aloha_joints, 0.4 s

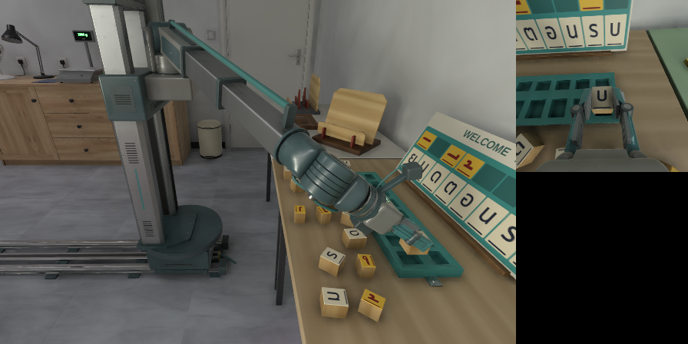R joints 61 78 239 248 58 -59 97, 695 -808 80, 83 -1 -55, -1 -100 0, 33. Torso joints 695. Base. Camera 372 -1203 421, 3 89 -46, 100 -3 1
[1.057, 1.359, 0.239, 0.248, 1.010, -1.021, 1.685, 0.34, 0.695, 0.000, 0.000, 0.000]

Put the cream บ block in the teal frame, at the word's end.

[1.058, 1.341, 0.242, 0.250, 1.028, -1.012, 1.663, 0.00, 0.695, 0.000, 0.000, 0.000]
